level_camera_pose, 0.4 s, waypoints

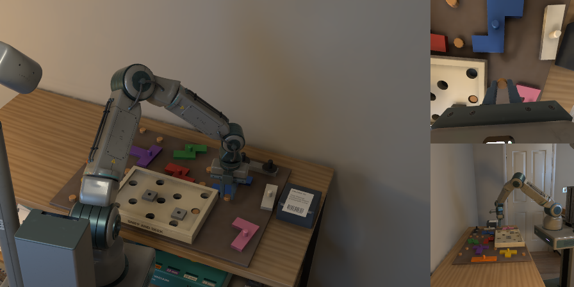R 112 1280 1462, 1 100 0, 98 -1 -19, 22. Base. Camera 1363, 3 59 80, 100 -6 0
R528820615501600500598499481022 B500500500

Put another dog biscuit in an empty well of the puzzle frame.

R498817597501600500587500451018
